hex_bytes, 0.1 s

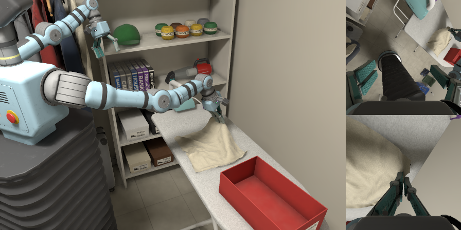R 204 650 1035, 39 91 17, 58 -38 72, 1. L -318 388 1230, 28 94 -21, 80 -35 -48, 120. Camera 1624, -1 52 86, 100 3 0

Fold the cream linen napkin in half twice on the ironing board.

7FE8358067AD7F0835FFF800800800800800800000
